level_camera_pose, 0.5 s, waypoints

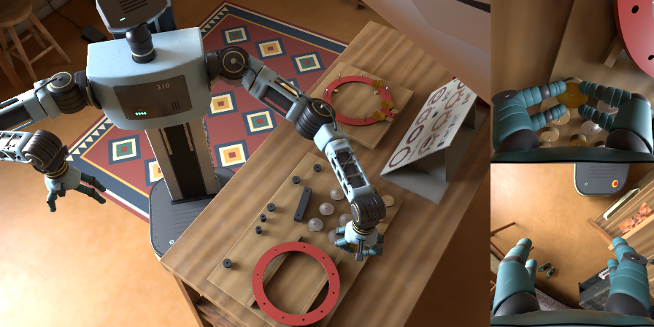R -530 1032 650, 0 100 0, 99 0 15, 112, tips 19 -66 131, 19 66 131, -19 66 131, -19 -66 131. L 228 1225 568, 0 100 0, -97 0 24, 14, tips 19 15 109, 19 -15 110, -19 -16 110, -19 16 109. Base. Camera 1248, -6 81 58, 100 7 0
R368758413500600500599500515112t500500500i500500500m500500500r500500500 L557806392500600500403500524014t500500500i500500500m500500500r500500500 B500500500

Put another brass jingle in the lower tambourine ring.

L557788392500600500403500524000t500497498i500504497m500505497r500496498
